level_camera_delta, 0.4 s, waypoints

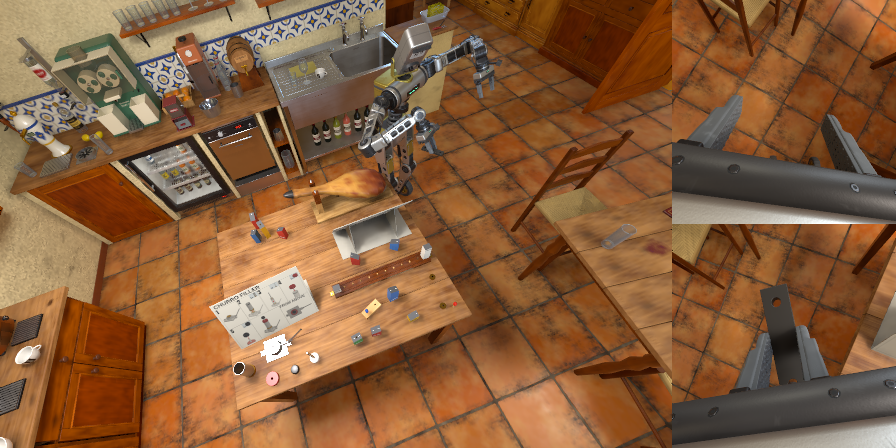R 358 1089 1124, 40 87 -30, -60 0 -80, 27. L 709 1039 1478, 30 87 -40, -79 -1 -61, 85. Base. Camera 1421, -12 83 54, 99 14 0

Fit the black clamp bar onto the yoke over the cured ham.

R500500500500500500473 L500500500500501500500 B515499364
